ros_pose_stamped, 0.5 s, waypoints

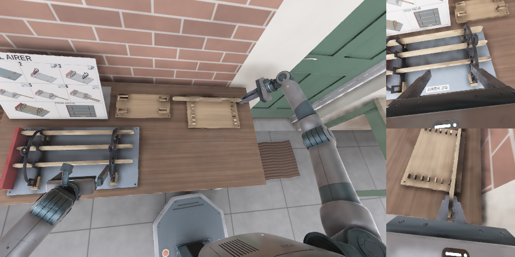R 757 -302 881, 3 54 -84, 100 -7 -1, 11. L 427 490 961, 50 -3 -87, -7 -100 0, 128. Base. Camera 279 232 1755, 34 -22 -92, -14 -97 18
right_pose: {position: {x: 0.7566, y: -0.3023, z: 0.8809}, orientation: {x: -0.702, y: -0.655, z: -0.203, w: 0.193}}
right_gripper: {position: 0.0109}
left_pose: {position: {x: 0.4267, y: 0.4904, z: 0.9609}, orientation: {x: 0.965, y: -0.033, z: 0.259, w: 0.009}}
left_gripper: {position: 0.1275}
base: {forward: 0.0000, left: 0.0000, turn_left: 0.000}

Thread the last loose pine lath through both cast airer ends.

right_pose: {position: {x: 0.7569, y: -0.3019, z: 0.9163}, orientation: {x: -0.699, y: -0.656, z: -0.208, w: 0.193}}
right_gripper: {position: 0.0000}
left_pose: {position: {x: 0.4269, y: 0.4905, z: 0.9614}, orientation: {x: 0.965, y: -0.033, z: 0.259, w: 0.009}}
base: {forward: 0.0000, left: 0.0001, turn_left: 0.000}
